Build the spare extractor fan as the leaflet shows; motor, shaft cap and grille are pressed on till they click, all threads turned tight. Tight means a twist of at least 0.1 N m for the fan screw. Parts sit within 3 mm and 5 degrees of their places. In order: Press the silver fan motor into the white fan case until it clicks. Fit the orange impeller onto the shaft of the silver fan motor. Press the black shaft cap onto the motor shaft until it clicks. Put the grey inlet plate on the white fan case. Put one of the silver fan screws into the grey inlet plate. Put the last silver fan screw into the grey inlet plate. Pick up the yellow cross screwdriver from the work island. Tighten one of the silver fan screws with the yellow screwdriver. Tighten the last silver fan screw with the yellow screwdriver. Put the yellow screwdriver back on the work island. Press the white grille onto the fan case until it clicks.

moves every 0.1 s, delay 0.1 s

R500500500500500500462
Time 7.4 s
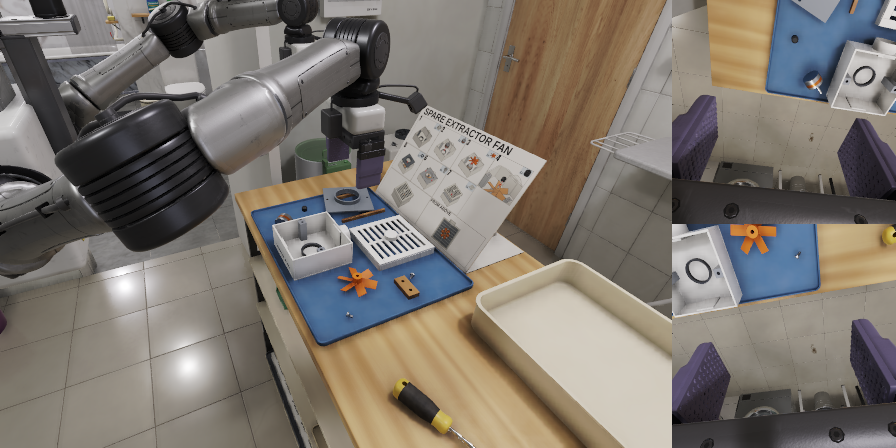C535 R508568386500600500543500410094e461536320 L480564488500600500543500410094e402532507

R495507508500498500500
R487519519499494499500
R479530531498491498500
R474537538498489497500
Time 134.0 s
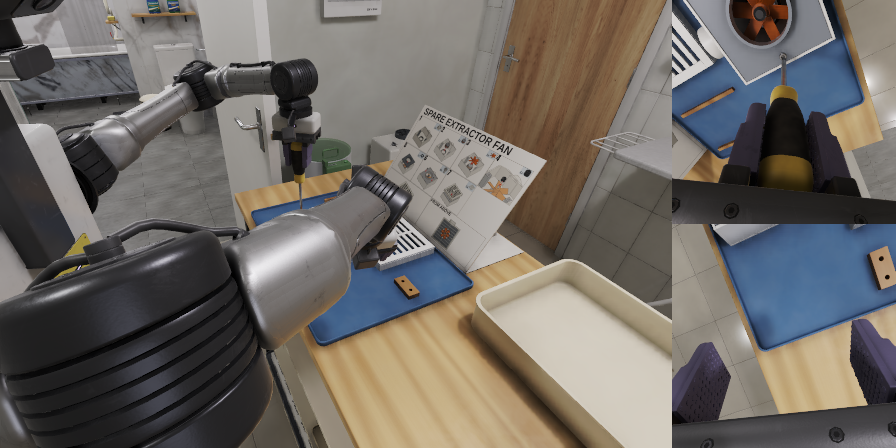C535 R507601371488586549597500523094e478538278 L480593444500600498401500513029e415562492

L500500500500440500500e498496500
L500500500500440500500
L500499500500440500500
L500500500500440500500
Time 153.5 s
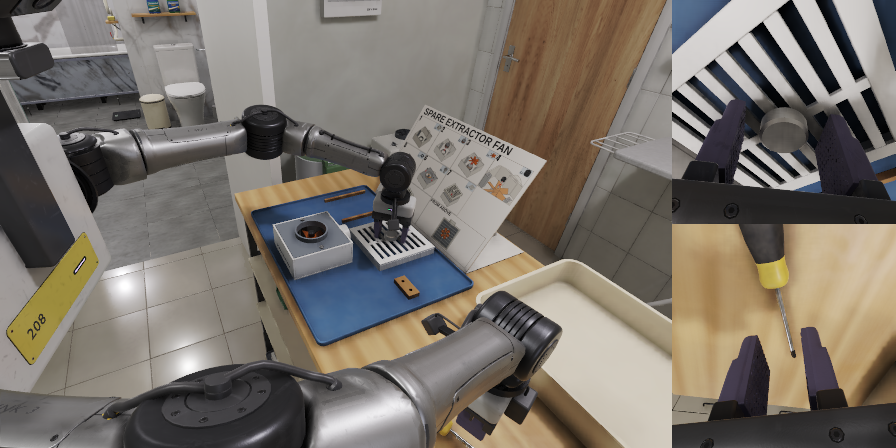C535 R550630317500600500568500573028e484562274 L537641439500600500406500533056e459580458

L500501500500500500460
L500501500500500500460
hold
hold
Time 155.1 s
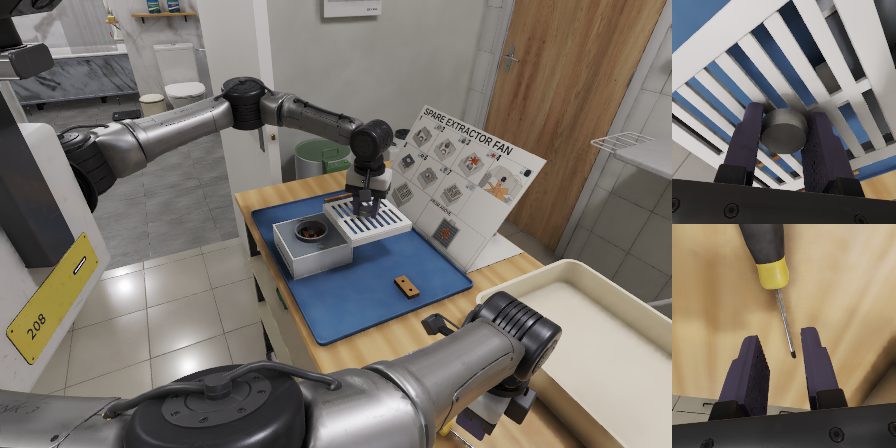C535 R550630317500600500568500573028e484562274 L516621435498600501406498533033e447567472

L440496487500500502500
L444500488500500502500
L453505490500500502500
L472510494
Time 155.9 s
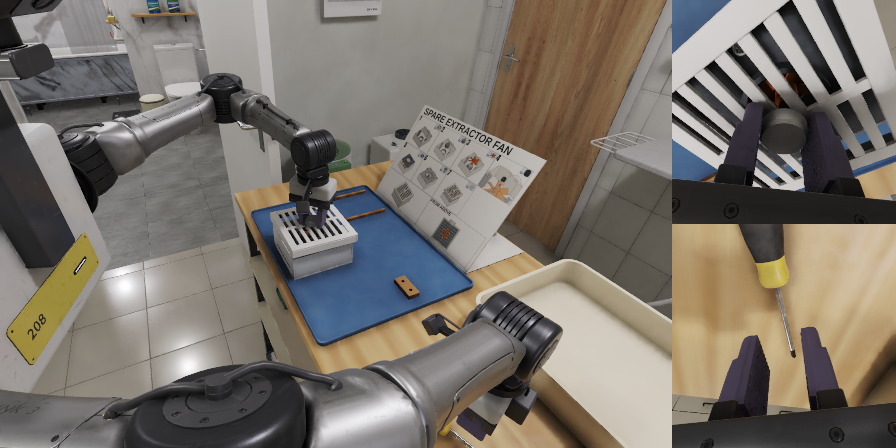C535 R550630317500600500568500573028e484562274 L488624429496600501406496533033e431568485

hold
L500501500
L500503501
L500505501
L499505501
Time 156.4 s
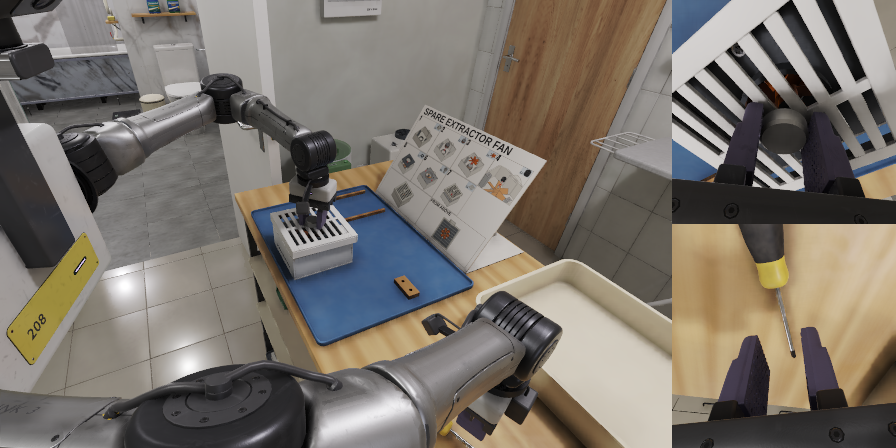C535 R550630317500600500568500573028e484562274 L488624429496600501406496533033e431568485

L497503502
L495501502
L496502501500500499500
L498503500499500497500
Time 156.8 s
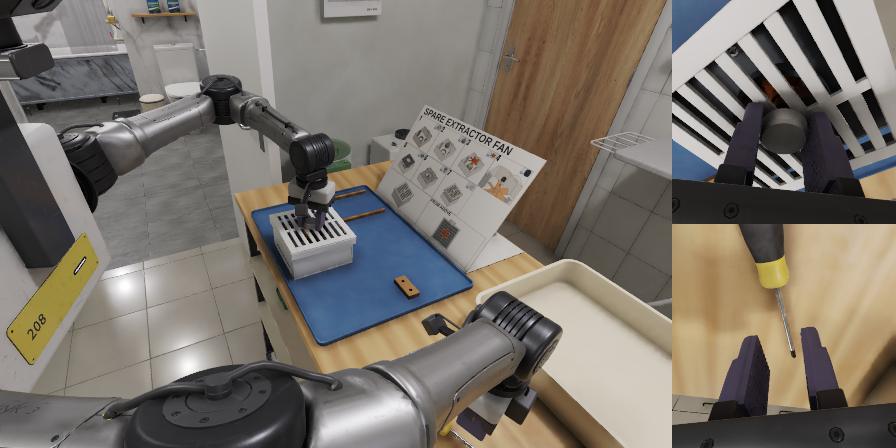C535 R550630317500600500568500573028e484562274 L487626430496600501406496533033e430569485

L499504500499500497500
L501504499
L501504499
L501505500500500500500
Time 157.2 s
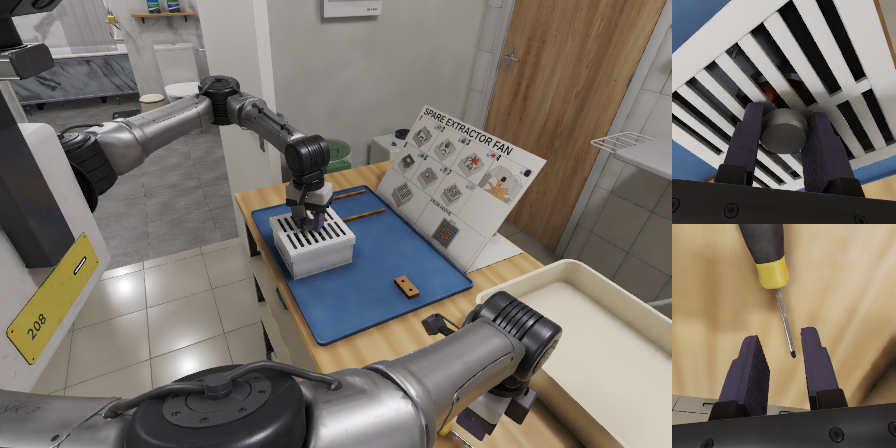C535 R550630317500600500568500573028e484562274 L486627430500600500406500534033e429570486

L500506500e500499500
L500509500
L500511500
L500514500
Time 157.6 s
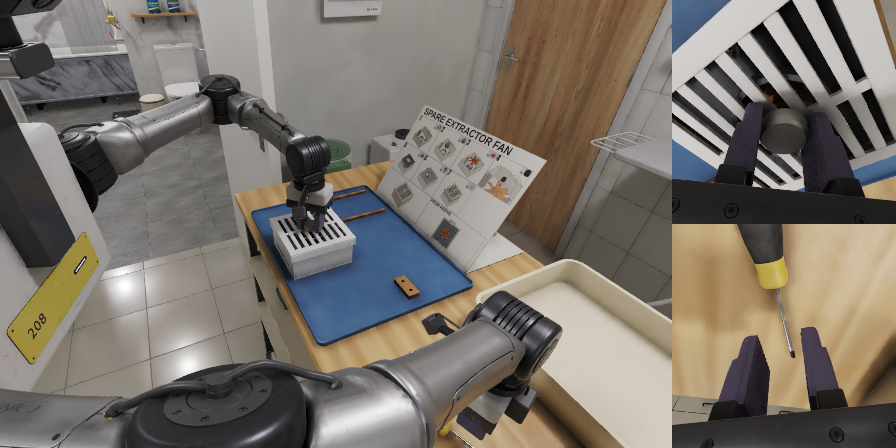C535 R551630317500600500568500573028e484562274 L486628430500600500406500534033e429569486

L500515500
L500515500
L500500499
hold
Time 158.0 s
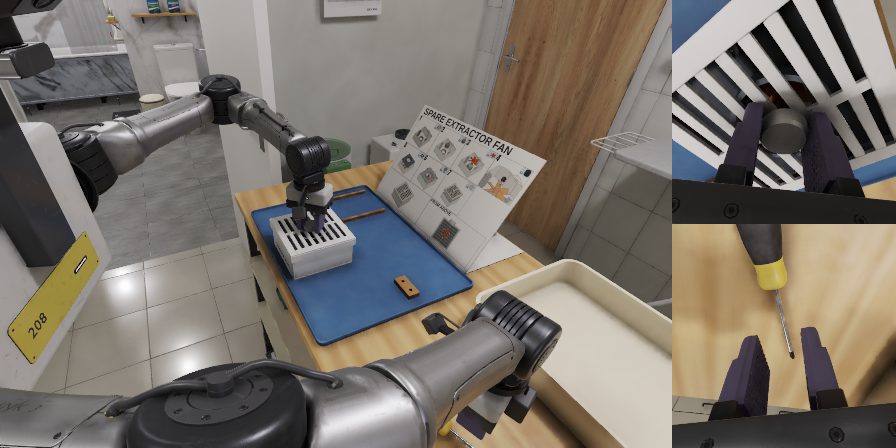C535 R551630317500600500568500573028e484562274 L486628430500600500406500534033e429569486

hold
hold
hold
hold
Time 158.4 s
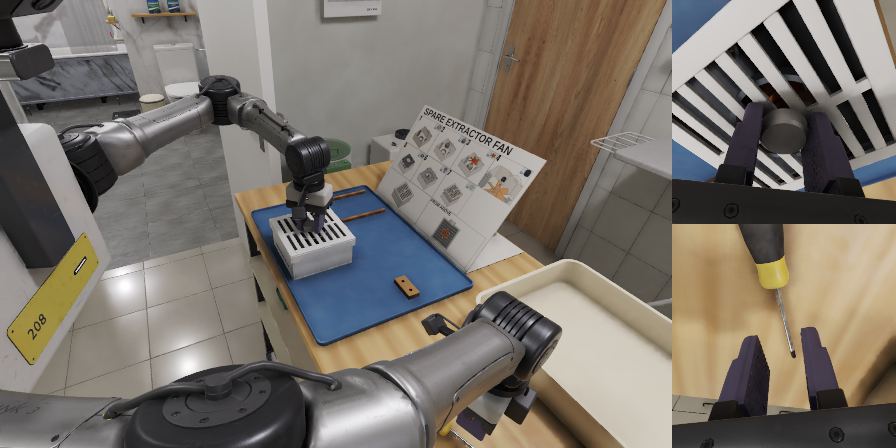C535 R550630317500600500568500573028e484562274 L486628430500600500406500534033e429569486

L501500500500500500527
L501499500
hold
hold
hold
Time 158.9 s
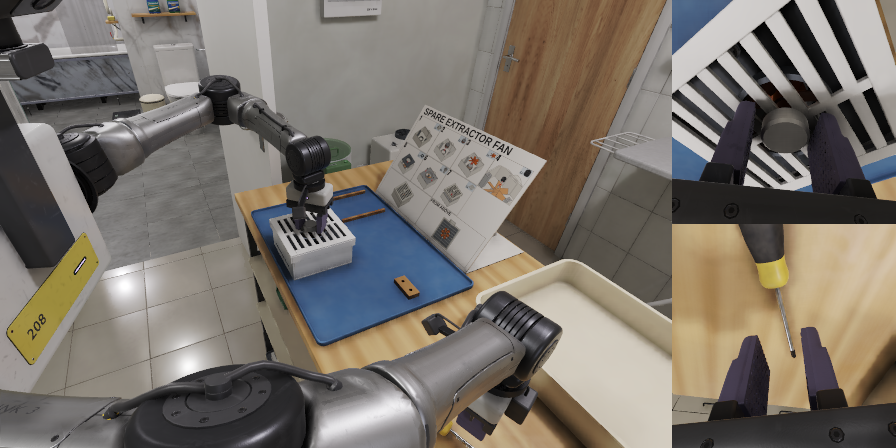C535 R550630317500600500568500573028e484562274 L487628429500600500406500534048e429569486

L500498500
L499488500
L497476498
L489466492
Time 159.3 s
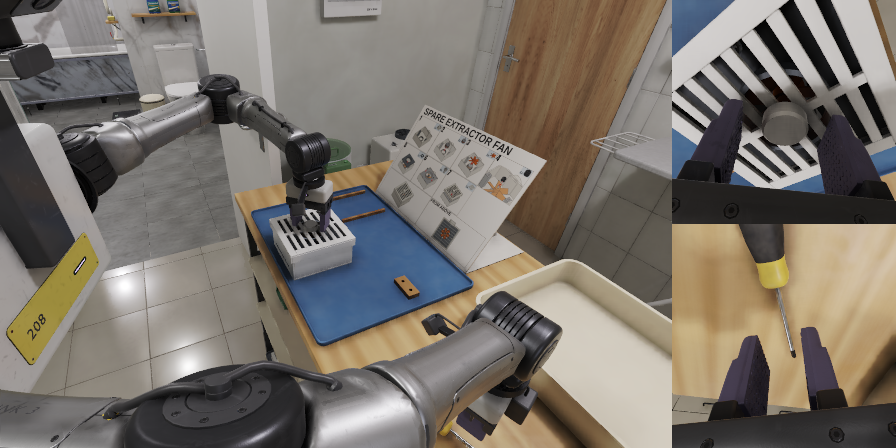C535 R550630317500600500568500573028e484562274 L486624429500600500406500534060e429569486

L482460486
L478456483e494480501
L479459484e495480500
L487475490500500500500
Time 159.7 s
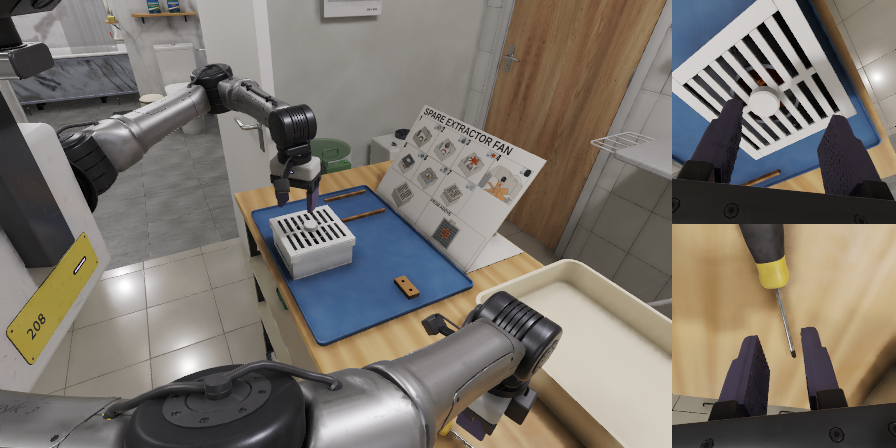C535 R550630317500600500568500573028e484562274 L479607424500600500406500534060e426562486

L495491496
L499499499
R500500500
hold
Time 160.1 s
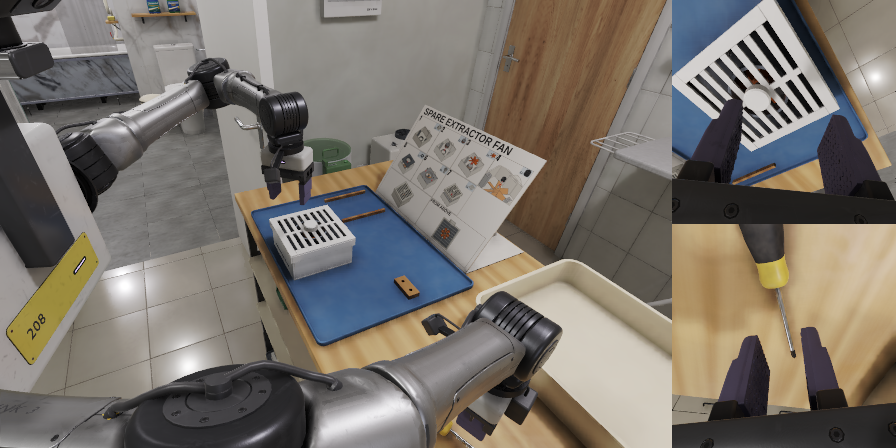C535 R550630317500600500568500573028e484562274 L476603422500600500406500533060e426559486

hold
hold
hold
hold
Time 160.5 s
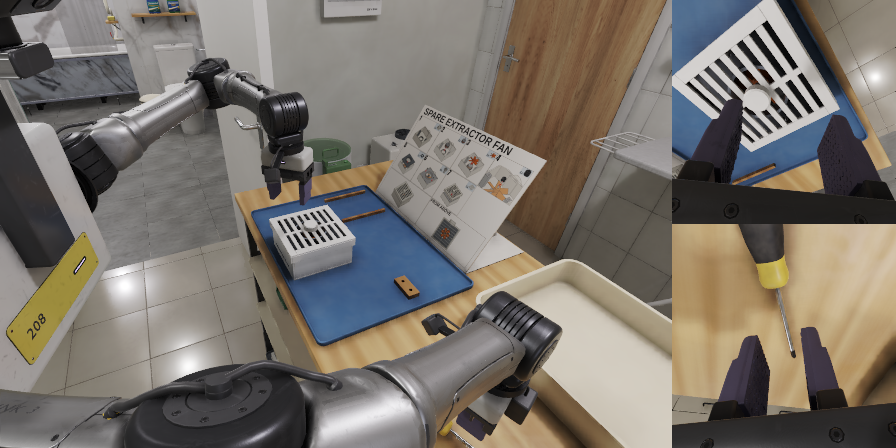C535 R550630317500600500568500573028e484562274 L476603422500600500406500533060e426559486

hold
hold
hold
hold
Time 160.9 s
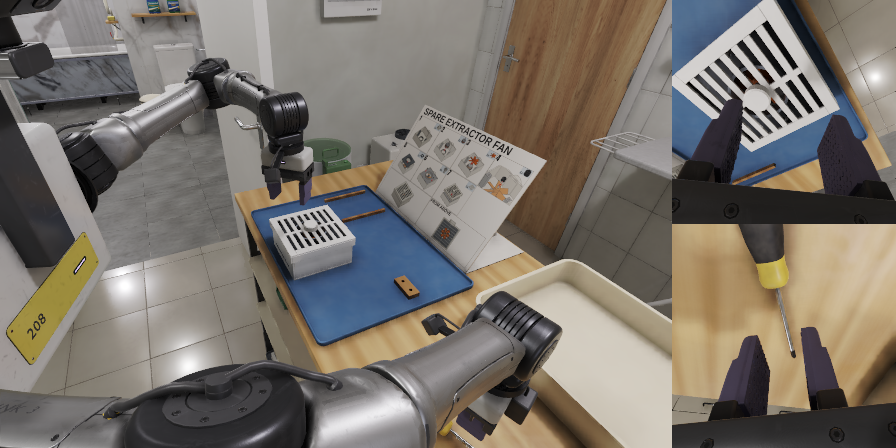C535 R550630317500600500568500573028e484562274 L476603422500600500406500533060e426559486

done
